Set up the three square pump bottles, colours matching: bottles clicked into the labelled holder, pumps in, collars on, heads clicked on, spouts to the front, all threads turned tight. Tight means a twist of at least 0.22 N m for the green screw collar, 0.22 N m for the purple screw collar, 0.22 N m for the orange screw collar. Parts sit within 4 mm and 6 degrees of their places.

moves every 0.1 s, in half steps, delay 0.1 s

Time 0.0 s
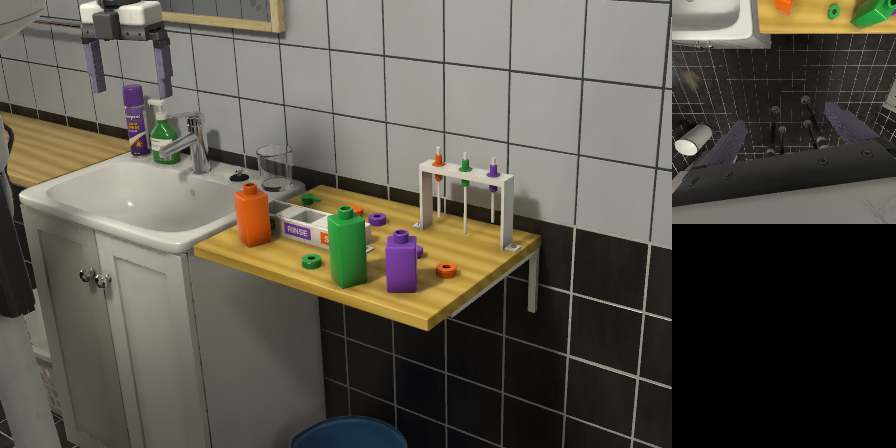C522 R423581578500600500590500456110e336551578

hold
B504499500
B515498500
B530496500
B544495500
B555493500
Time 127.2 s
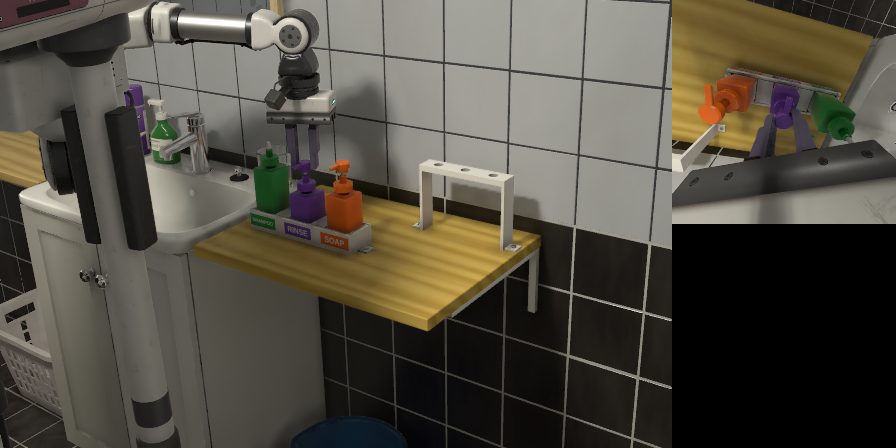C522 R482628624501600500403500523023e392565638

hold
hold
R500500500
R500494500
R500486500500502500500
R500476504500510500500
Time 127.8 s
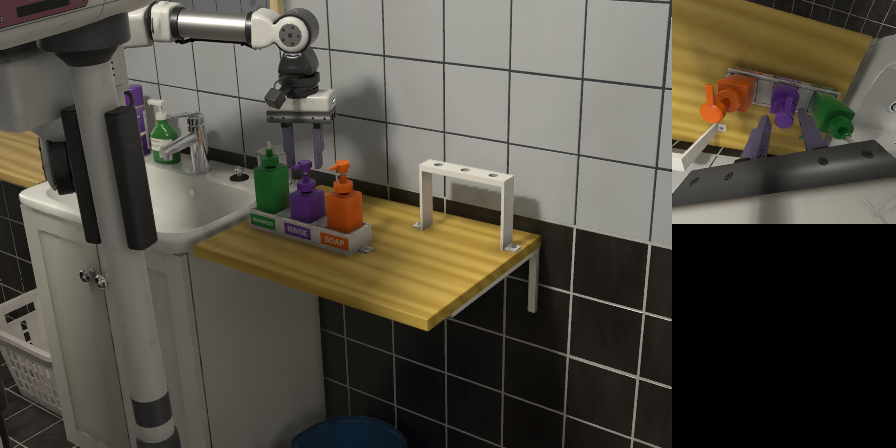C522 R482627624500600501403500524038e392565637

R500470513500522500500
R499476531500540500500
R496492553500562500500
R496520575498584501500
R495546588498600501500
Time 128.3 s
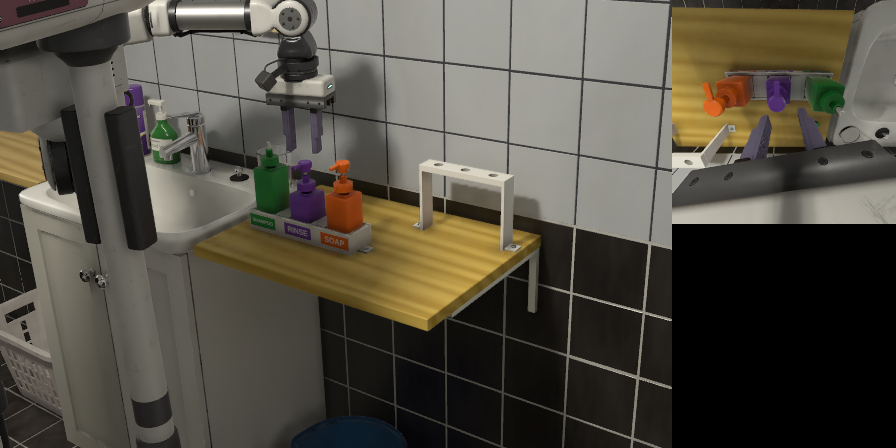C522 R482622630501600501413500549038e391566638

R496564595500610500500
R496572595500614500500
R496574590500610500500
R497574579502598499500
R499568563502578499500
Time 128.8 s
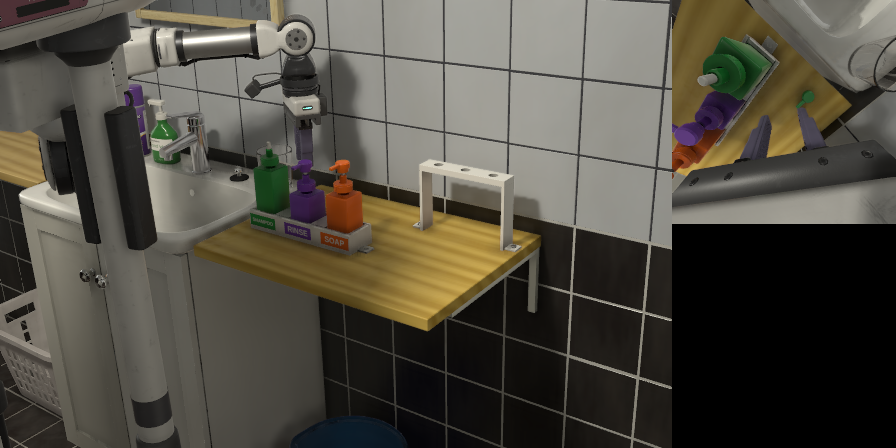C522 R481639655500600499494501600038e391584642

R498558543502554499500
R499544525502530499500
R500528509502514499500
R501514502
hold
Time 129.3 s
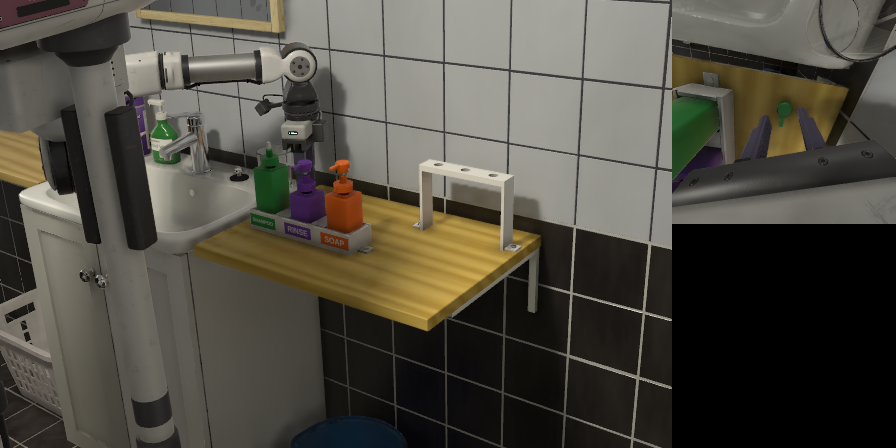C522 R480651663500600500528500596038e391590642

hold
R500500500
hold
R500502500
R500512500
R500524500
R500534500
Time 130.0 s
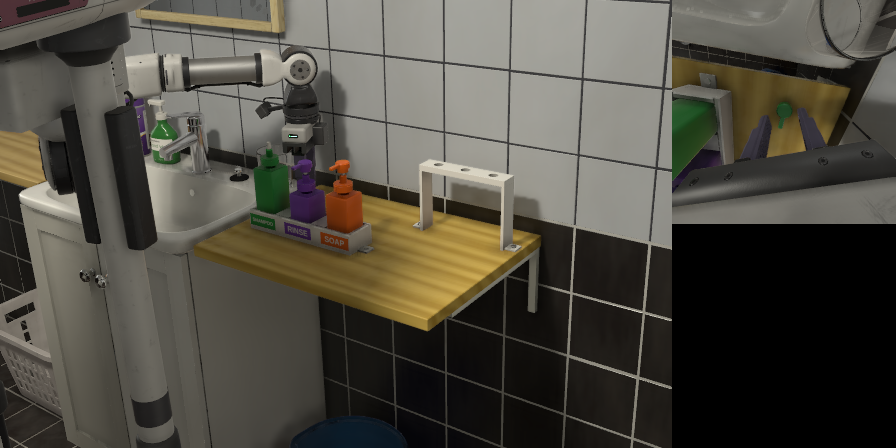C522 R481652662501600500528500596038e391591642

R500538500498498501462
R502528499
R502514499500500500500
R500504500e497508499
Re500508500
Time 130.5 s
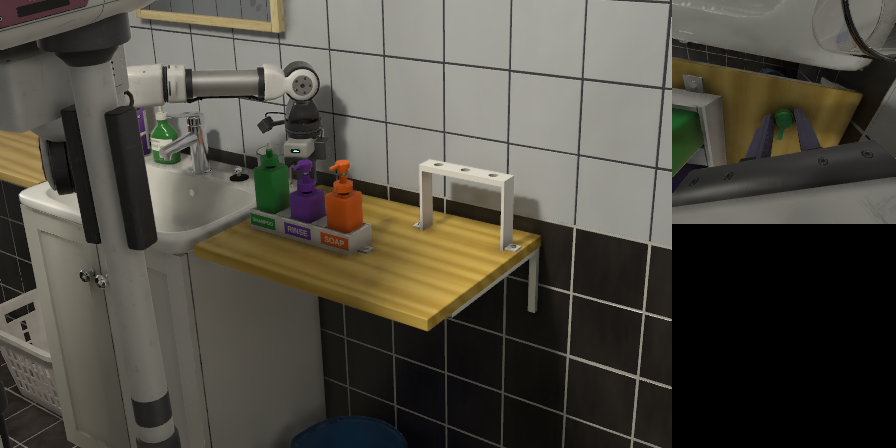C522 R481659662500600500528500596023e392594642

hold
hold
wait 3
R498488496500506500500
R497470493500516500500
R490440483500534500500
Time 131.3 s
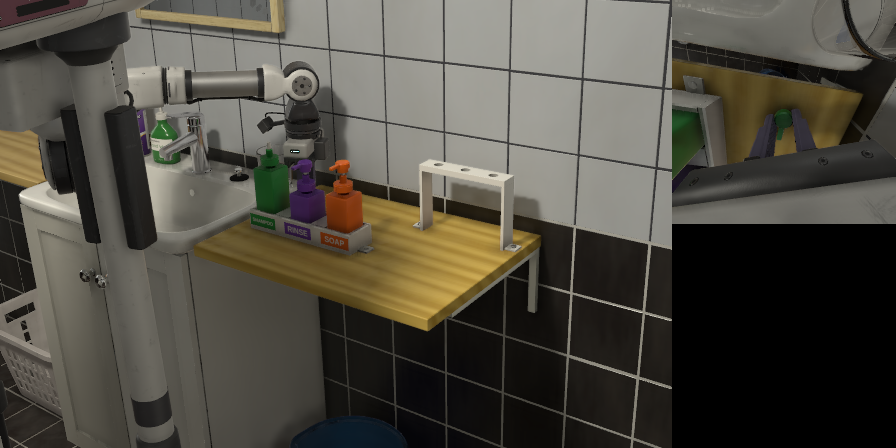C522 R481657662500600500531500595023e391593642

R482416471500550500500
R475392457500568500500
R471380447500580500500
R465378441498586501500
R464382438498586501500
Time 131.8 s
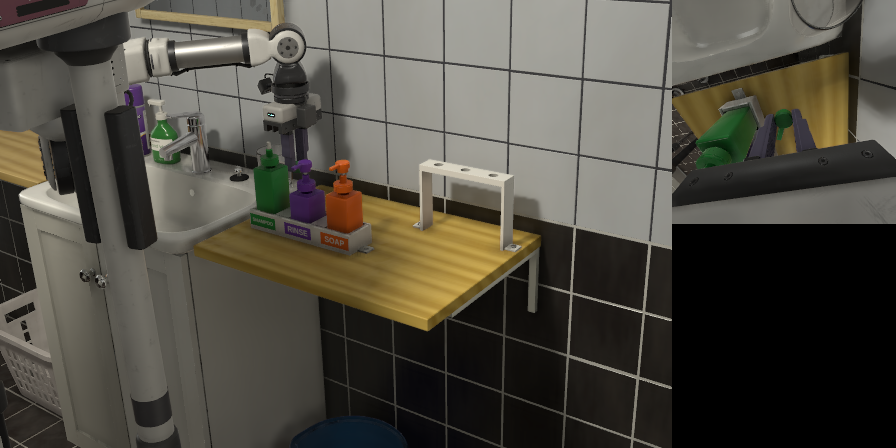C522 R475633653501600501575499566023e384580639

R463398436498580501500e467440478
R465420439499572503500e467446478
R472454451499554503500e475472485
R481484465498536501500e483496492
R490506483498518501500e490508498
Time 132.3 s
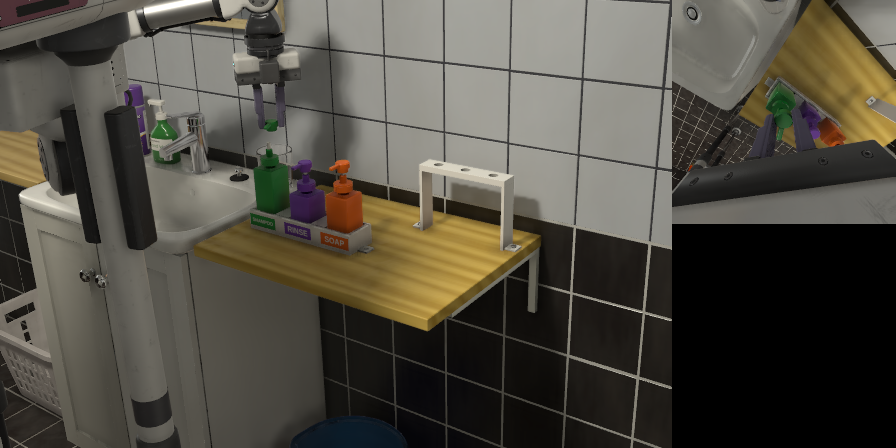C522 R467613639500600500599500513023e377571635

R497512493
R499510498
hold
hold
hold
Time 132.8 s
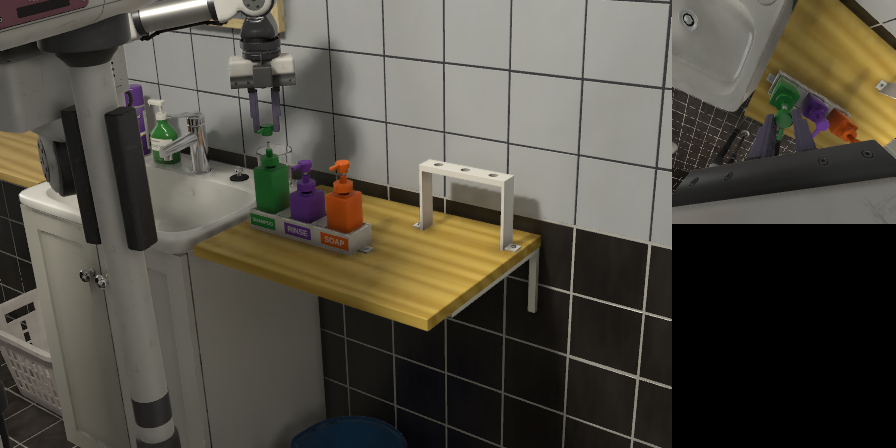C522 R466615637500600500600500508023e376572635

R501508502
R503516501499504498500
R502522499499520498500
R500522500502534499500
R498518501500540500500
R498514501500534500500
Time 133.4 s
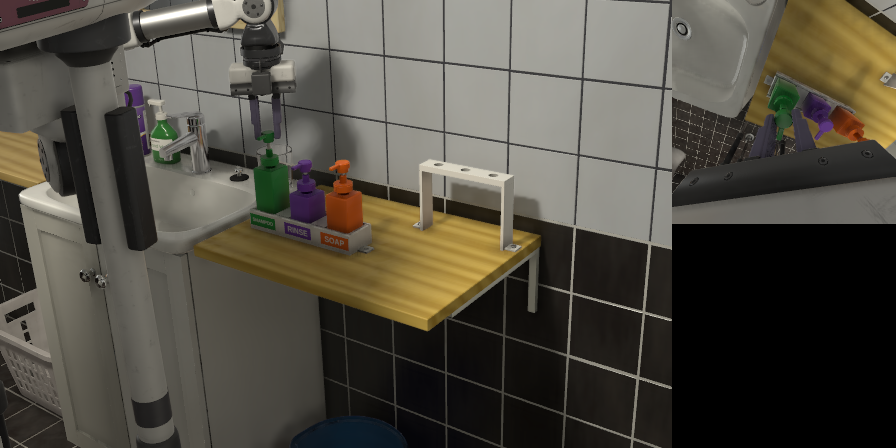C522 R466619637501600500600499492023e376576636

R500510500500522500500
hold
R500506500
hold
hold
R500514500
